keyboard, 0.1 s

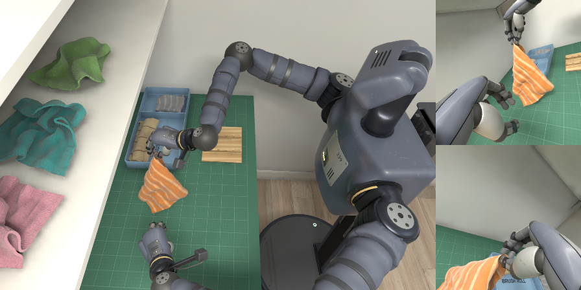R -199 792 604, -37 92 11, -83 -38 42, 0, tips 17 42 123, 23 56 125, 7 54 125, -10 43 56, -22 42 51. L -153 874 361, 2 89 46, 53 38 -76, 24, tips 14 -27 124, 24 -66 125, 7 -66 125, -10 -40 66, -22 -40 59. Base. Camera 1840, 0 78 63, 100 0 0

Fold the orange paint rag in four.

R> a1 s8 q1 L> d1 s7 q1 B 0 0 -0.5
